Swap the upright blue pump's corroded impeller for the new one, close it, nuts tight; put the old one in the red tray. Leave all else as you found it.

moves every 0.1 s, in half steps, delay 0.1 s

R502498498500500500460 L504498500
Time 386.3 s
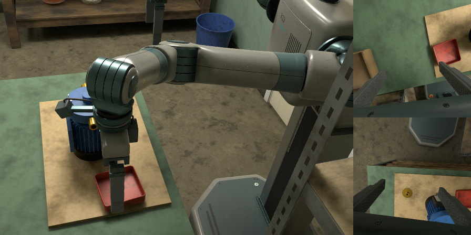C541 R498653525500600500521500402128e506597608 L484665386500600500480500598128e516632456

R497500492500530500460 L507482493
R486504482500576500460 L512454484e496460486
R474510469500618500500 L517424474e497430476
R463514458500640502500 L523402469e499406472
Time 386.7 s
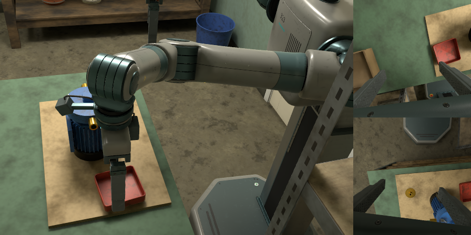C541 R497654524500600500506500400128e505597607 L485663385500600500480500598128e516631456

R456516449500648502500 L526392465e505400471
R449518443500650502460 L526388465e508396469
R445522440500652502460 L528388465e512396464
R443522438500652502463 L526386465e516398460
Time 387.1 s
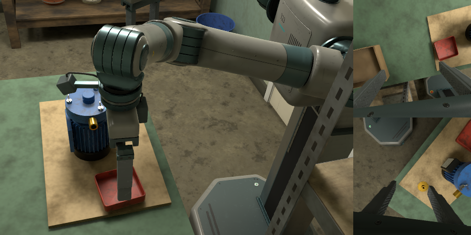C541 R490657516500600500433501426077e503593600 L488647380500600500480500598128e516615452

R442524436498652502500 L526388465e521398459
R442522436498652502500 L526388465e527396459
R440522436498652502500 L526388465e533396456
R440522436500652502500 L528386465e537398451
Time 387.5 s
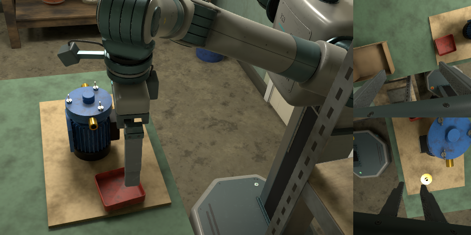C541 R479661505501600500401501513040e501590588 L492627374500600500480500598128e519598446

R440522436500652502500 L528386465e543398451
R443522438500652502500 L526388465e548400448
R445522440498652502500 L525396469e550406448
R449520445500652502500 L523408473e551420452
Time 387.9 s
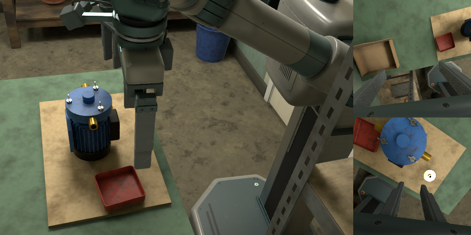C541 R470665496501600501437500577040e499588575 L496611368500600500480500598128e526580439

R454520453500652502500 L518432482e538444461
R461520460500652502500 Le523470475
R470526467500640502500
R477530478500620502500
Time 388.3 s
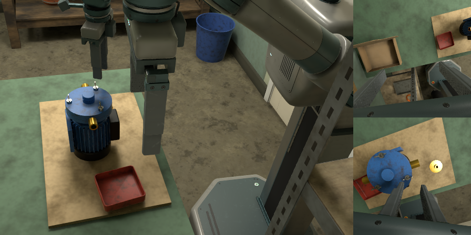C541 R462668487501600500517499599040e498587563 L499599365500600500480500598128e533569433

R486528487500584502500
R495516494500548502500
hold
hold
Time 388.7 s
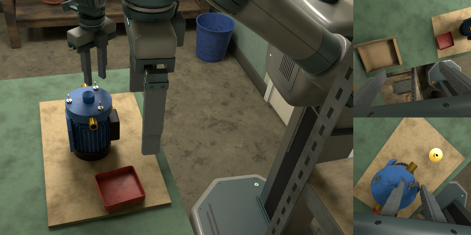C541 R459673484500600500567499574040e498587558 L499598364500600500480500598128e533569432

R502498502
L502498502
hold
hold
R504498504
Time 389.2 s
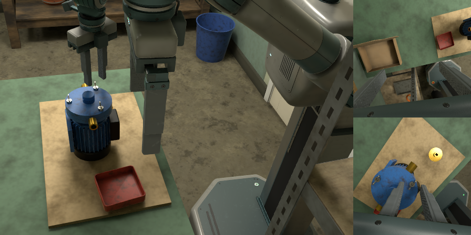C541 R459673484500600500568500573040e498587557 L499598365500600500480500598128e533569432

R504496504
R504496504
hold
hold
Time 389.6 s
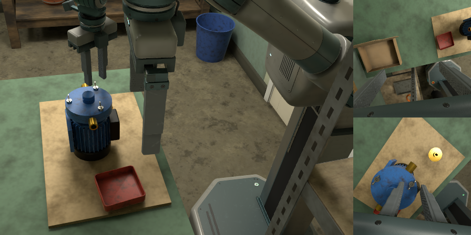C541 R459673484500600500568500573040e498587558 L499598364500600500480500598128e533569432

R502500502
R502516502
R500532500
R500542500
R500542500
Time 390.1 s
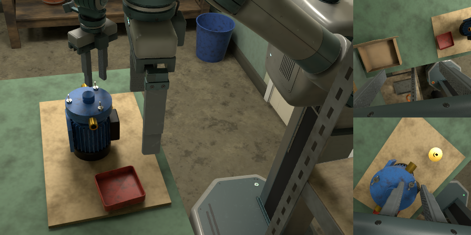C541 R459675484500600500568500573040e498588558 L499598364500600500480500598128e533569432

R502530502
R504516502498500500460
hold
hold
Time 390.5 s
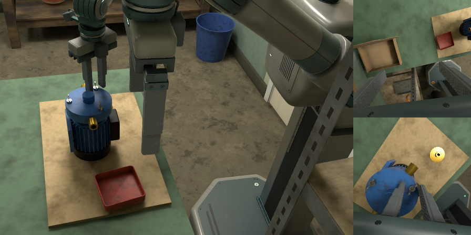C541 R459681484500600501568499573035e497591557 L498598364500600500480500598128e533569432

R502498502
R502498502500492500500
R502498502500452500500e496512496
R502498502500406500500
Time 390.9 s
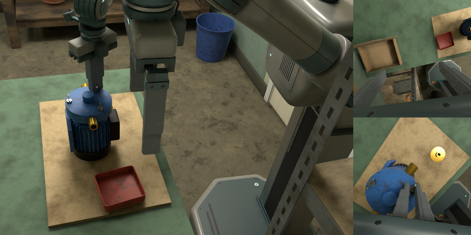C541 R459681484500600500568500574013e497591558 L499598364500600500480500598128e533569432

R502498502500370500500
R502498502500354502500
R502498502500348500500
R502498502500348500500
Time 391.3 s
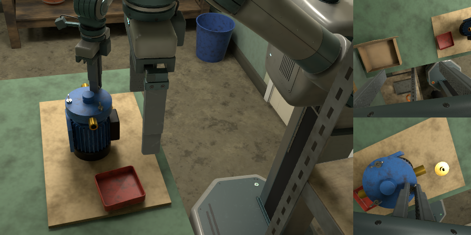C541 R459681484500600500524500597013e496594559 L499598364500600500480500598128e533569432

R502498502500346500500e490532501
R502498502500346500500
R502498502500346500500
R502498502500348500500
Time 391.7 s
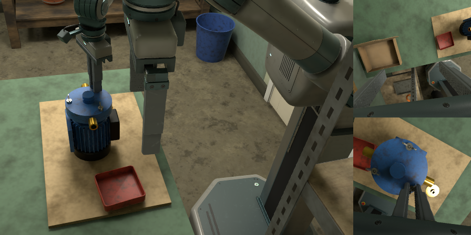C541 R459681484500600500434500575013e494599561 L499598365500600500480500598128e533569432

R502498502500348500500
R502498502500348500500e494526501
R502498502500346500500
R502498502500346500500
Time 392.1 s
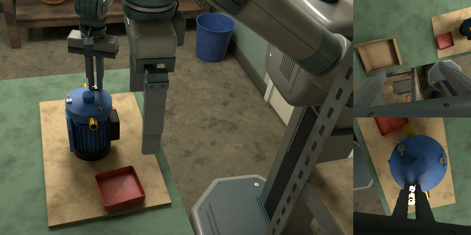C541 R459681484500600500400500499013e493603562 L499598364500600500480500598128e533569432

R502498502500346500500
R502498502500346500500
R502498502500346500500e496522496
R502498502500346500500
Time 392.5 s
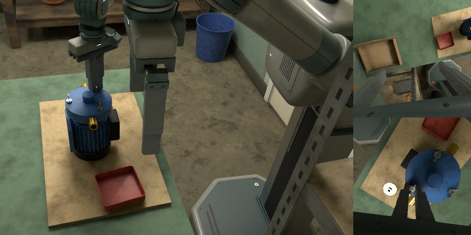C541 R459681484500600500436500424013e492607563 L499598364500600500480500598128e533569432

R502498502500348500500
R502498502500348500500
R502498502500348500500e497514494
R502498502500354500500
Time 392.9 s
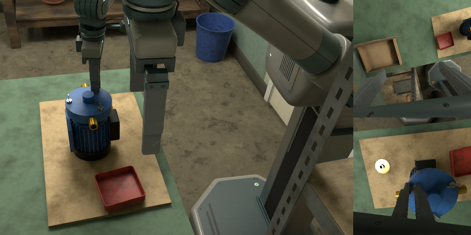C541 R459681484500600500516500401013e492610563 L499598364500600500480500598128e533569432

R502498502500394500500
R502498502500440500527
hold
hold
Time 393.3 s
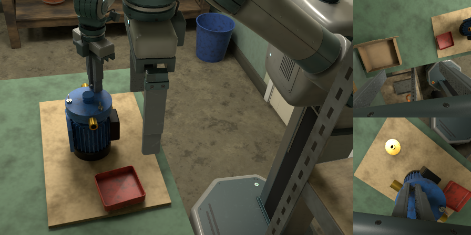C541 R459681484500600500573500431027e492611563 L499598364500600500480500598128e533569432

hold
hold
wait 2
R504498502500546500500
R502498502500594500500
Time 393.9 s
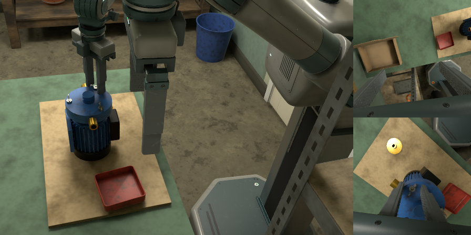C541 R459681484500600500575500433040e492611563 L499598365500600500480500598128e533569432

R502498502500632500500
R502498502500644500500
R502498502500648500500e503482494
R502498502500648500500
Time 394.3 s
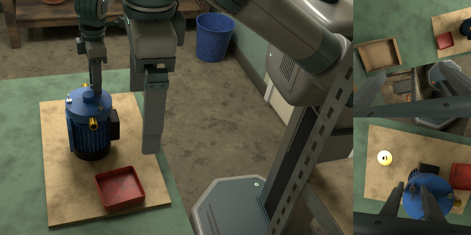C541 R459681484500600500524500403040e492610563 L499598365500600500480500598128e533569432

R502496502500648500500
R504498502500650500500
R504496500500650500500
R502498502500650500500
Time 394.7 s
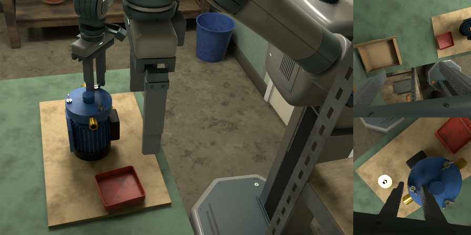C541 R459681484500600500444500417040e492606563 L499598364500600500480500598128e533569432

R502498500500648500500
R502498502500648500500e505480491
R502498500500650500500
R502496502500650502500
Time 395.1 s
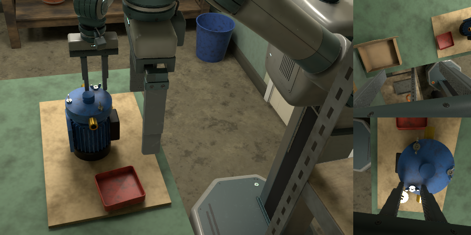C541 R459681484500600500401500486040e493604562 L499598365500600500480500598128e533569432

R502498502500650502500
R502498502500650502500
R502498502498650500500
R502498502498648500500e507476487
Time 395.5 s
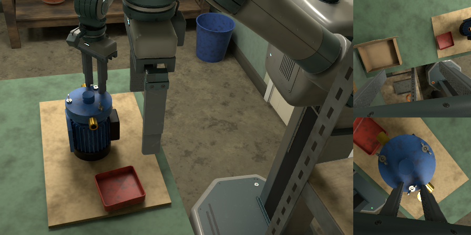C541 R459681484500600500424500564040e494599561 L499598364500600500480500598128e533569432

R502498502500648500500
R502498502500648500500
R502498502500650500500
R502498502500650500500
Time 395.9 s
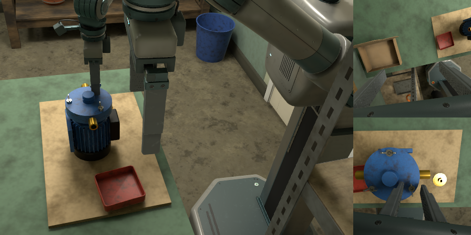C541 R459681484500600500486500599040e495595560 L499598365500600500480500598128e533569432

R502498502500650500500
R502496502500650500500
R502498502500650500500e513468474
R502498500500648500500
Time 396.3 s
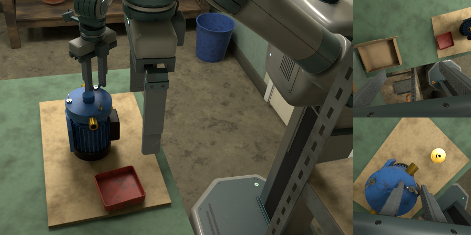C541 R459681484500600500565500576040e497590558 L499598364500600500480500598128e533569432

R504498500500648500500
R502496502500642500500
R502498502500604500500
R502498502500558500460
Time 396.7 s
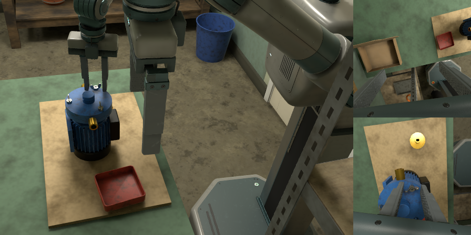C541 R459681484500600500600500493040e500584554 L499598364500600500480500598128e533569432

hold
R502498502
hold
hold
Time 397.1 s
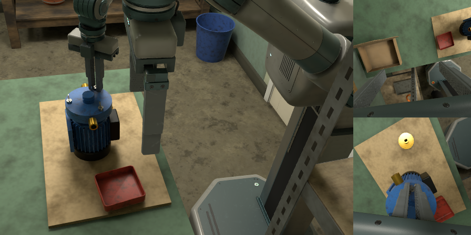C541 R459681484500600500595500468013e501582552 L499598364500600500480500598128e533569432

hold
R502498502500452500500
R502498502500406500500
R502498502500368500500
R502498502500356500500
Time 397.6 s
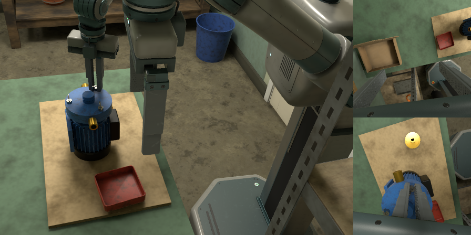C541 R459681484500600500600500497013e500584554 L499598364500600500480500598128e533569432

R502498502500352500500
R502496502500352500500
R502496502500352500500
R502496502500352500500
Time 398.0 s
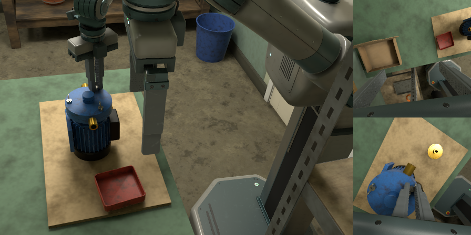C541 R459681484500600500570500572013e497590557 L499598364500600500480500598128e533569432

R502496502500350500500e489534507
R502496502500350500500
R502496502500350500500
R502496502500350500500
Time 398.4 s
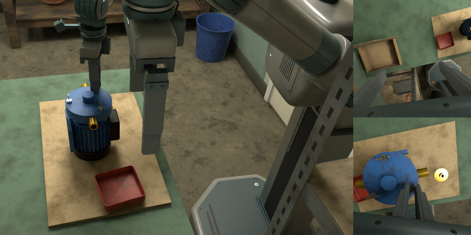C541 R459681484500600500493500600013e495595559 L499598364500600500480500598128e533569432

R502496502500350500500
R502496502500350500500e492528501
R502496502500352500500
R502496502500352500500
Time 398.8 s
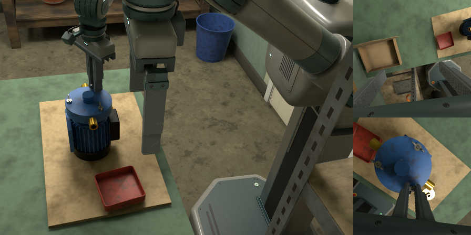C541 R459681484500600500428500569013e494600561 L499598365500600500480500598128e533569432

R502496502500352500500
R502496502500350500500
R502496502500350500500
R502496502500350500500e496520496
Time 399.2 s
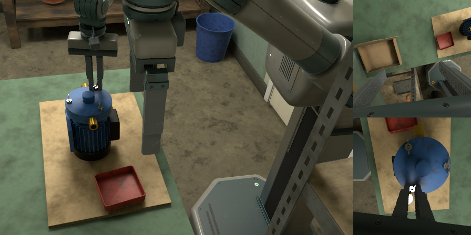C541 R459681484500600500401500483013e493604562 L499598364500600500480500598128e533569432

R502496502500350500500
R502496502500350500500
R502496502500350500500
R502496502500350500500
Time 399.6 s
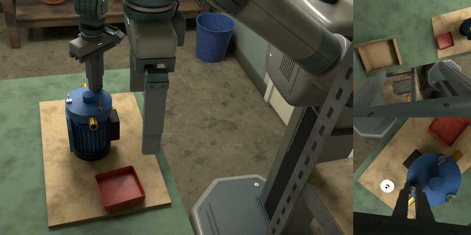C541 R459681484500600500447500415013e492607563 L499598364500600500480500598128e533569432

R502496502500350502500
R502496502500350502500e498514496
R502496502500352502500
R502496502500358502500
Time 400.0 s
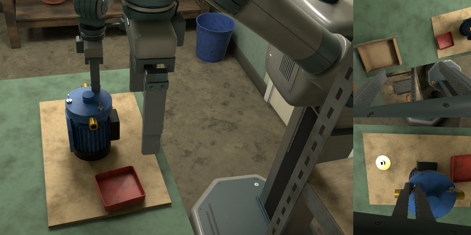C541 R459681484500600500528500404013e492610563 L499598364500600500480500598128e533569432

R502496502500398500500
R502496502500442500527
hold
hold
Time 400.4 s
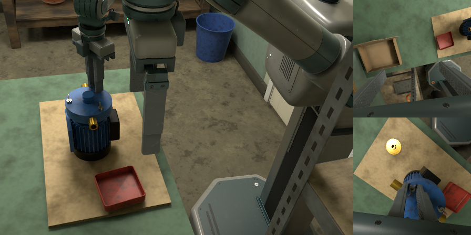C541 R459680484500600500574500432036e492611563 L499598365500600500480500598128e533569432

hold
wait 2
R502500502500546500500
R502498502500592502500
R502498502500630502500e501490494
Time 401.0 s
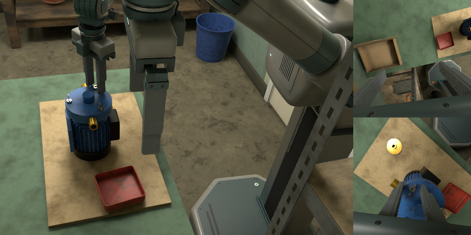C541 R459680484500600500574500433040e491611563 L499598365500600500480500598128e533569432

R504498502500644500500
R504498502500648500500
R502498502500650500500e503484494
R502498500500650500500
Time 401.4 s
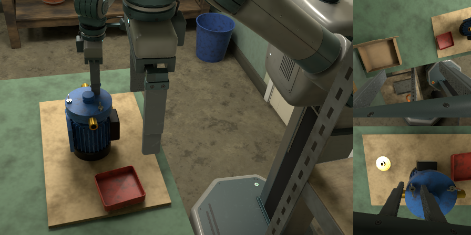C541 R459680484500600500504500400040e492609563 L499598364500600500480500598128e533569432

R502496500498650500500
R502496502498648500500
R502496502498648500500
R502498502500648500500e505480491
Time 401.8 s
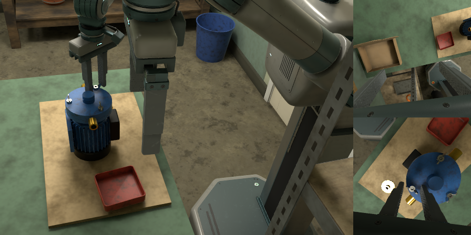C541 R459680484500600500428500430040e492606563 L499598364500600500480500598128e533569432

R502498502500650500500
R502498500500650500500
R502498502500650500500
R504498502500650500500
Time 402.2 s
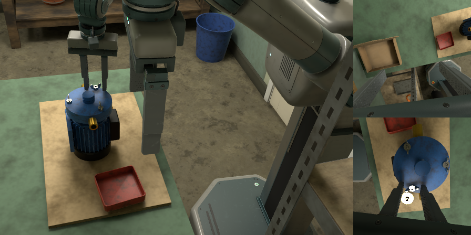C541 R459680484500600500400500507040e493602562 L499598365500600500480500598128e533569432

R502498502500648500500
R502498502500648500500e507478487
R502498502500648500500
R502498502500650502500
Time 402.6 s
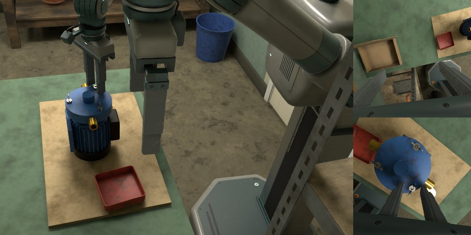C541 R459680484500600500438500578040e494599561 L499598365500600500480500598128e533569432

R502496502500650500500
R502498502500650500500
R502496500500648500500
R502498502500648500500e510472479
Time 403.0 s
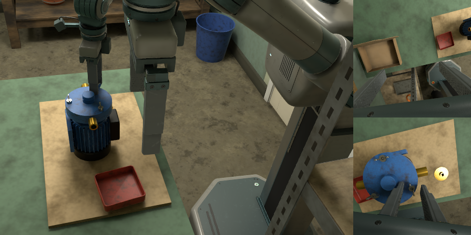C541 R459680484500600500517500598040e496594560 L499598364500600500480500598128e533569432

R502498502500648500500
R502498502500650500500
R504498502500650500500
R502498502500650500500
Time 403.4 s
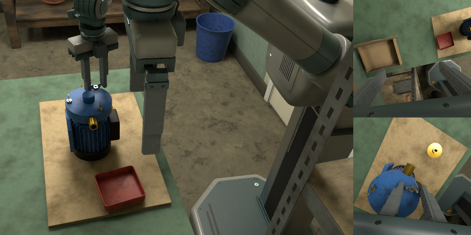C541 R459680484500600500579500562040e498589557 L499598364500600500480500598128e533569432

R502498502500642500500
R502498502500602500500
R502498502500556500460
R502496502500522500500
